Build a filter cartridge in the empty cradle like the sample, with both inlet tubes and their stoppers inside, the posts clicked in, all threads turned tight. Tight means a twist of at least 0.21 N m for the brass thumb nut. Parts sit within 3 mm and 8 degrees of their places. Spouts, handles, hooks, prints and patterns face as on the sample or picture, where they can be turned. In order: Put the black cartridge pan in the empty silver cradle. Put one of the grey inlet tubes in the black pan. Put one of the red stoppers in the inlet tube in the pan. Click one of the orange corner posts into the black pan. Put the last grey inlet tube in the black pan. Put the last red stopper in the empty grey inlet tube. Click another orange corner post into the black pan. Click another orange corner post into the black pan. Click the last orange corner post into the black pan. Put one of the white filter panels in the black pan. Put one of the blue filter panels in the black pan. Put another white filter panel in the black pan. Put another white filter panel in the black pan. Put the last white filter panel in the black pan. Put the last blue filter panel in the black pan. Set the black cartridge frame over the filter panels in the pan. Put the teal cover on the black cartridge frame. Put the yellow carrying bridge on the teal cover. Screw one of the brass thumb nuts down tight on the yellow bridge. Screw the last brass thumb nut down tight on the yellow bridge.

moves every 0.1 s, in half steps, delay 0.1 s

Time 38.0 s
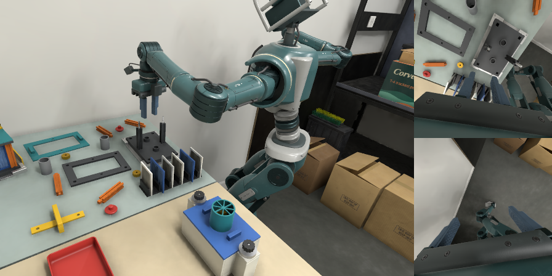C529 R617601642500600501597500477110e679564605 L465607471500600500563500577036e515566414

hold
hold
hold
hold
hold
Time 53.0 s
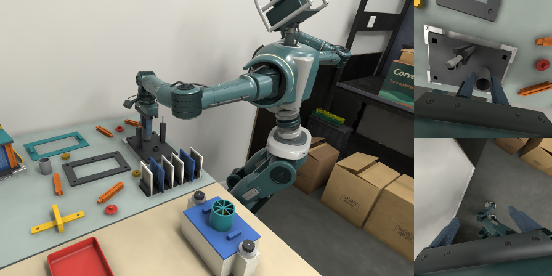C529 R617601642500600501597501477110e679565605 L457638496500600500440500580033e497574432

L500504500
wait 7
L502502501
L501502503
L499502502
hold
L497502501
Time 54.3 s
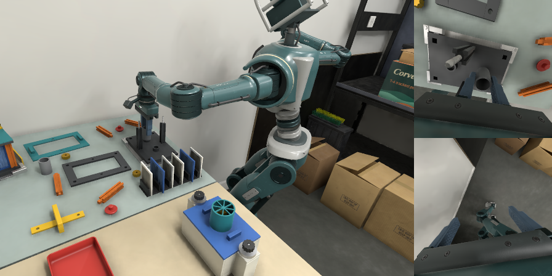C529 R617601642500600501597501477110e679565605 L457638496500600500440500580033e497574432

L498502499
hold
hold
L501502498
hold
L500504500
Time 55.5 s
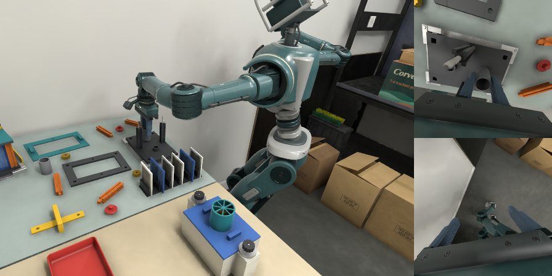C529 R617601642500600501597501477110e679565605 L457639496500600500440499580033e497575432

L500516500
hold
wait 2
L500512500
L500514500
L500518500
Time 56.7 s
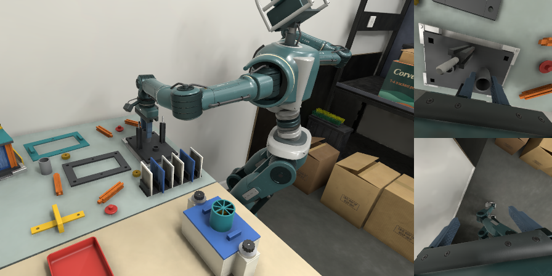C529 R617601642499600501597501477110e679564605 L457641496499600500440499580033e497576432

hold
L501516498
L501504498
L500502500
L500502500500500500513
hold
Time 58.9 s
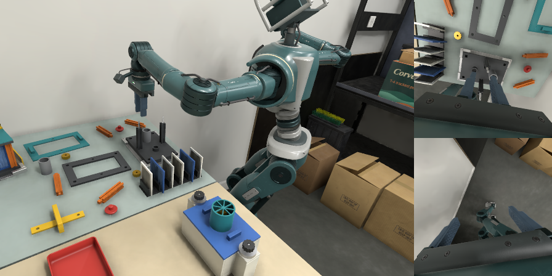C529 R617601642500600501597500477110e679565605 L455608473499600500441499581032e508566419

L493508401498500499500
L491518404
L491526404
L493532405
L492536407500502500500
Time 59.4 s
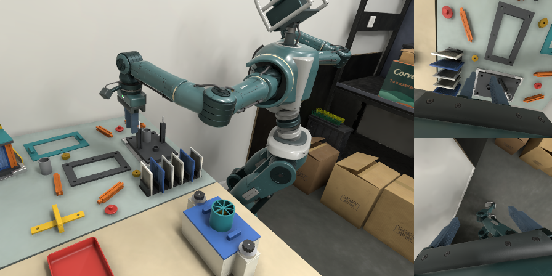C529 R617601642500600501597501477110e679565605 L453612449500600500441500581032e517567412

L492538407
L495540411
L494544413
L493548414
L493548414
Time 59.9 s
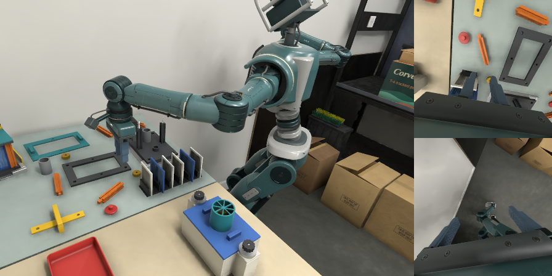C529 R617601642500600501597501477110e679565605 L451625421500600500442500581032e526568407

L494548420498502499500
L494548427
L494544439
L495538450
L497526466
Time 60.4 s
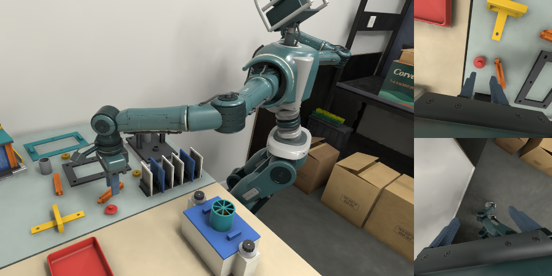C529 R617601642500600501597501477110e679565605 L450637404501600500442500582032e524569408

L499516483
L500508493
hold
hold
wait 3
L498510499502500501500
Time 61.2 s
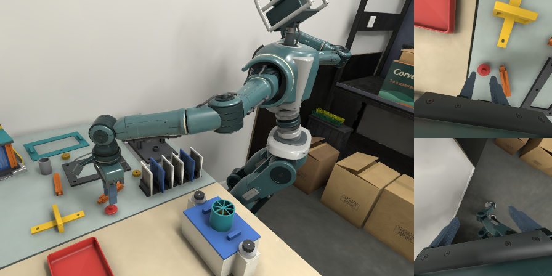C529 R617601642500600501597500477110e679565605 L449640400500600500442500582032e523570408

L497522501
L496532502
L497536501
L498532499
L500526500
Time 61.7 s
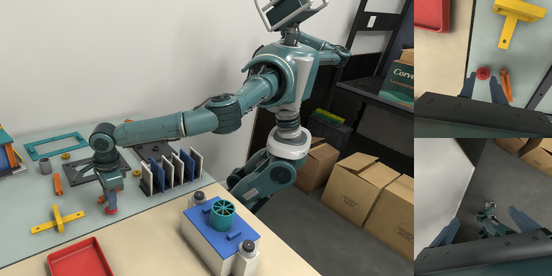C529 R617601642500600501597500477110e679565605 L449647400500600501442500582032e521572410

L500516500
L500508500502500501500
L500504500
hold
hold
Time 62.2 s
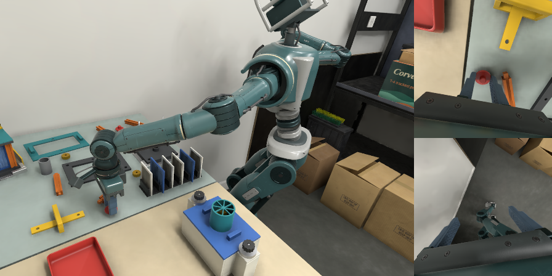C529 R617601642500600501597501477110e679564605 L449650400499600501442499582032e520572410

L500504500500500500468
hold
hold
hold
hold
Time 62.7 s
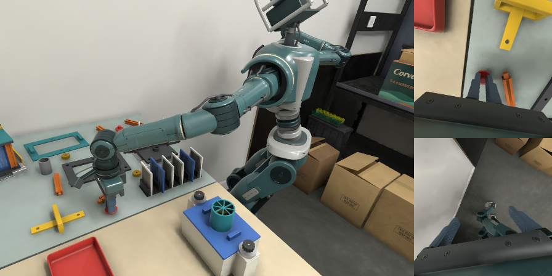C529 R617601642500600501597501477110e679565605 L449650400499600501442499582013e520572410

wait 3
L500492504
L499476509
L502456520
L503442534
L504436551
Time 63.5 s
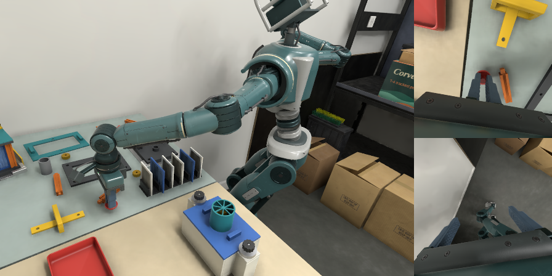C529 R617601642500600501597500477110e679565605 L449643403499600501442499582013e523570408

L505434563
L506436573
L506440576498498499500
L506444580
L506446585
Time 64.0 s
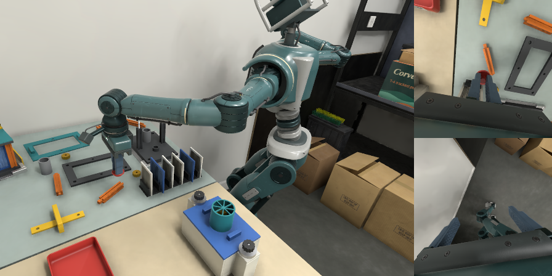C529 R617601642500600501597500477110e679564605 L450625422499600500442500581013e525569407

L506450585
L507454586
Re498500499 L508458588e472492516
L507460590501498498500e467490520
Re498498499 L506464592e464490525
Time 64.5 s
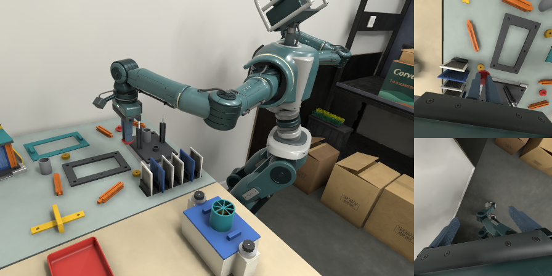C529 R617601642500600501597500477110e679564605 L452612446499600500442500581013e518567411

L507470595
L509476596
L508484597
L507496595
L509510596e461492542
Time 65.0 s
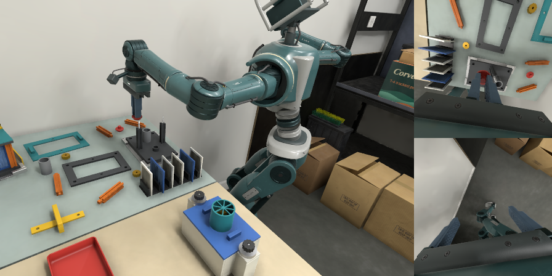C529 R617601642500600501597500477110e679564605 L454605472500600500441500581013e506566421

L507532590502498501500
L505548577
L505564559
L503572541500500500500
L504570525
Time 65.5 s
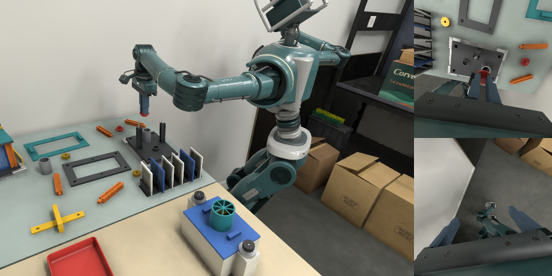C529 R617601642500600501597500477110e679565605 L456617493500600500440500580013e498568431

L501562514
L500542504
L500524500
L500510500
hold
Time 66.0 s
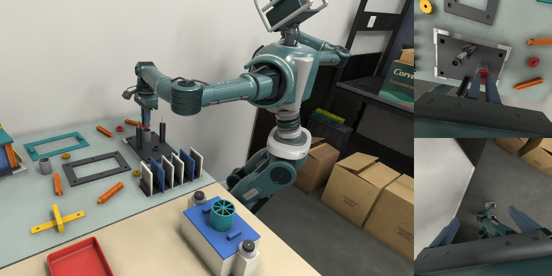C529 R617601642500600501597500477110e679565605 L456630496500600500440500580013e497572432

hold
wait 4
L502502501501500498500
L503504499
L503506499
L503508499
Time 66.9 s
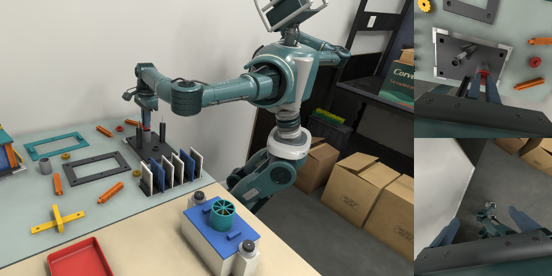C529 R617601642500600501597500477110e679565605 L457631496501600500440500580013e497572432

L500508500
L500508500
L500508500
L500508500
L500510500
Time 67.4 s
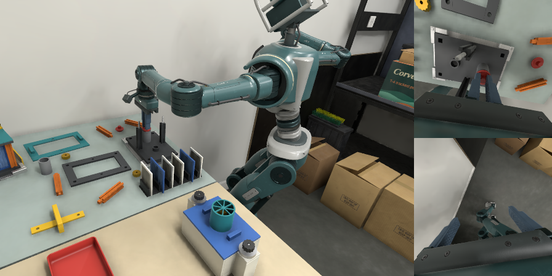C529 R617601642500600501597501477110e679565605 L457633496500600500440500580013e497573432

L500510500
L500508500
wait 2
L500508500
L501512498
L501516498
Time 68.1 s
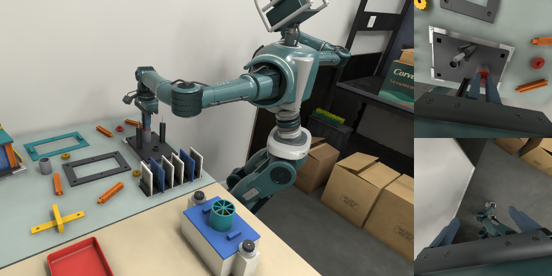C529 R617601642500600501597501477110e679565605 L457634496500600500440500580013e497573432

L501520498
L501526498
L501532498
hold
hold
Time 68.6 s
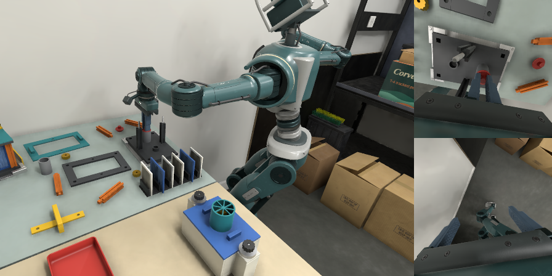C529 R617601642499600501597501477110e679565605 L457634496500600500440500580013e497573432

L501518498
L501504498
L501502498
L501502498501500498512
hold
hold
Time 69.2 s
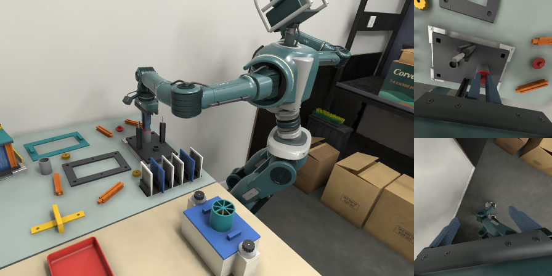C529 R617601642500600501597501477110e679565605 L457634496500600501440500580017e497573432

L500502500498500499500
hold
hold
L500486500
L499468497498498503500
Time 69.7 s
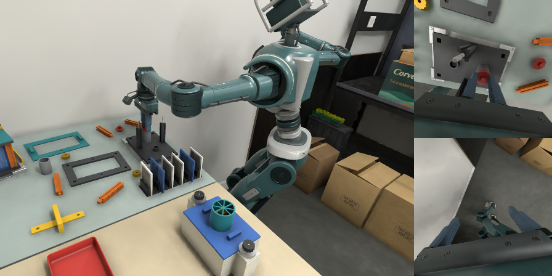C529 R617601642500600501597500477110e679565605 L457634496501600500440501580025e497573432

L497446494494496506500
L497432485489492507512
L494424466482488510500
L492430447478488513500
L488450426478486513500e519474476
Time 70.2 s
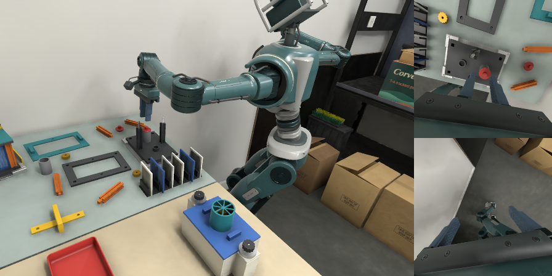C529 R617601642500600501597500477110e679565605 L456617490494599489434504575037e498567430

L488474410478486513500
L486500401477486512500
L487520400476486509500
L488536402476486509500
L490544403475486511500
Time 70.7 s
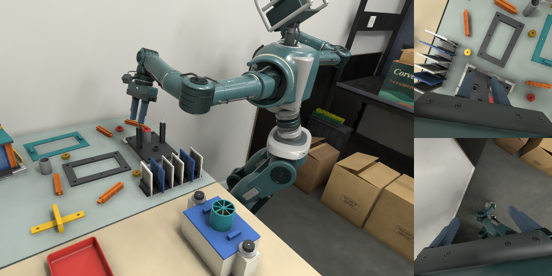C529 R617601642500600501597500477110e679565605 L452615465486593467424512564037e506567421

L491550409476486509500
L491556413476486509500
L490560422477486507500
L492560430477488507500
L495556446480490507500
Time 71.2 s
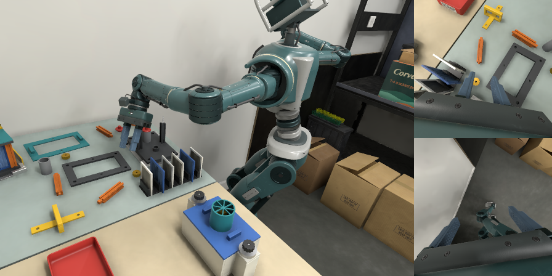C529 R617601642500600501597501477110e679565605 L450630441485582445415518550037e510571417

L497548461484492504500
L497536477489494503500
L498522487495496501500
L501510494497498501500
hold
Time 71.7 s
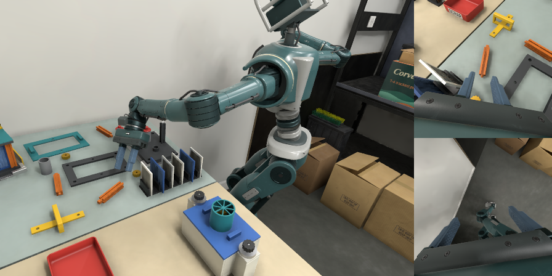C529 R617601642500600501597500477110e679565605 L449640433487575435412521542037e508574419

hold
hold
hold
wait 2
L496510491
L492520482
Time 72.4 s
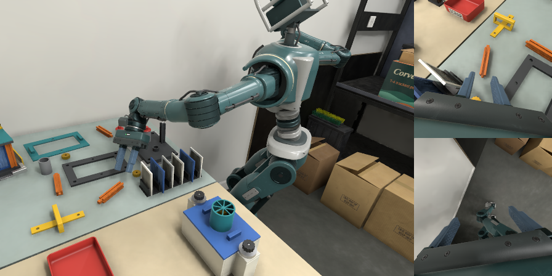C529 R617601642500600501597500477110e679565605 L449641432486575435412521542037e508574419

L492528474502500501500
L493532473
L495530474
L495524481
L496516486
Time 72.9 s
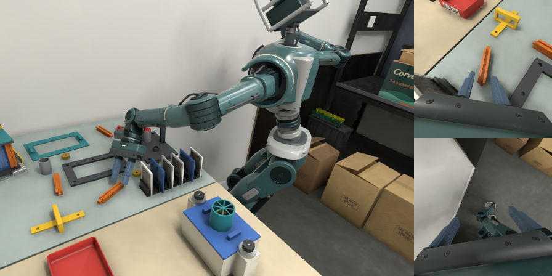C529 R617601642500600501597500477110e679565605 L447649425486575436412520542037e509575418

L497508494
hold
hold
L500500500501500498464
hold
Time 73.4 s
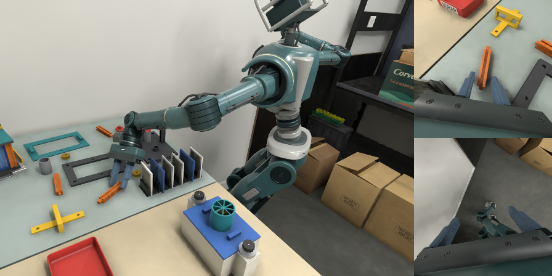C529 R617601642500600501597500477110e679565605 L447650424487576436412520543036e509575418

L500500500500500500500
hold
hold
hold
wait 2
L502488501501500498500
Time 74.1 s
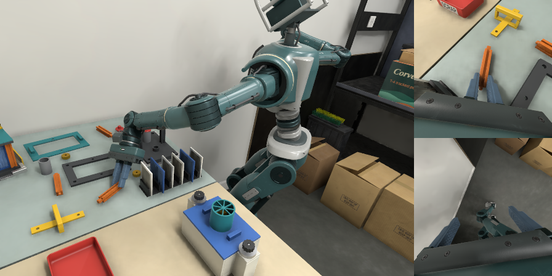C529 R617601642500600501597500477110e679565605 L447650425486576436412520543017e509575418

L502472501503500495500
L501452505509498489500
L504436509512498484500
L507422516517498480500
L507412523519496476500e496474500
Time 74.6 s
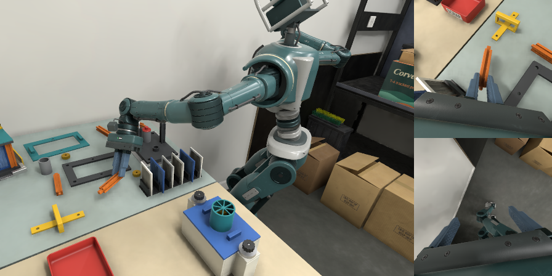C529 R617601642500600501597500477110e679565605 L448635427496583444414527544017e511572417

L507412532520498474500
L508414542522500474500
L510416550524498475500
L512418558523498477500
L511428567523500477500e474454531
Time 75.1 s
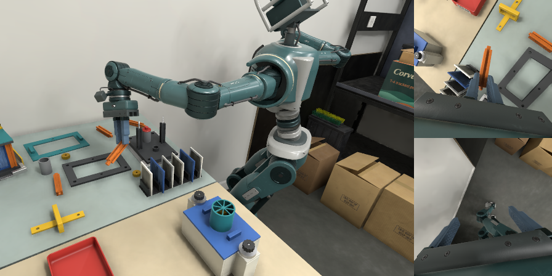C529 R617601642500600501597500477110e679565605 L450611439517591463421536550017e506566421

L509436571525502478500e474432536
L511438576526500480500e478432538
L513442584528500480500e481442540
L513450591528502480500e479454543
L513460596529502482500e477470542
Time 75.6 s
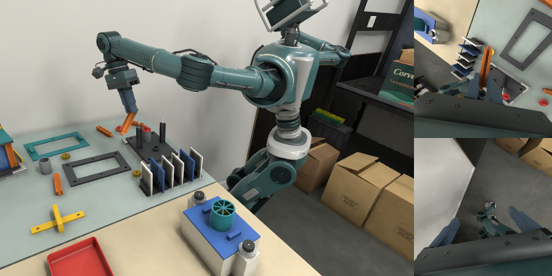C529 R617601642500600501597500477110e679565605 L453595461535592485429537560017e500550432

L513474600529502482500e478484541
L513486603531502483500e477496540
L513500603530502485500e476506537
L513512600531502486500e479514532
L511530595531502486500
